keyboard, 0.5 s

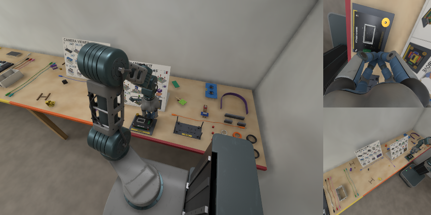R -64 674 498, 0 100 0, 75 0 67, 3, tips 0 -10 159, 11 0 160, 0 11 159, -12 0 159. Base. Head -74 50. Camera 752, 0 77 64, 100 0 0

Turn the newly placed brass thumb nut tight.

> f15 q12 x3 thumb 0 22 -16 index -31 0 -27 middle 0 -32 -26 ring 32 0 -26
